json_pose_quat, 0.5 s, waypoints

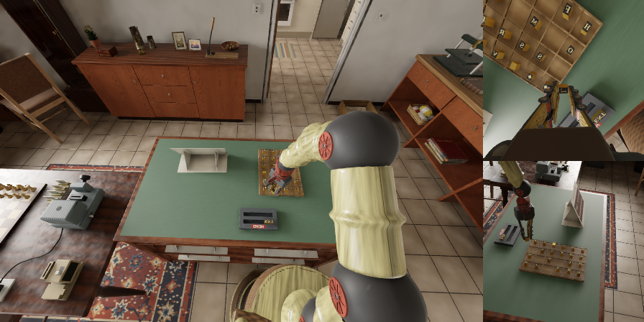R 520 146 89, 6 5 -100, -67 -74 -7, 19. Base. Camera 50 211 941, 58 14 -81, 23 -97 0
{"arm": {"position": [0.520, 0.146, 0.089], "rotation": [0.032, -0.933, 0.359, -0.019], "gripper": 0.019}, "base": [0.000, 0.000, 0.000]}

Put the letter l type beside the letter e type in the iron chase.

{"arm": {"position": [0.386, 0.171, 0.086], "rotation": [0.043, -0.802, 0.594, -0.034], "gripper": 0.014}}
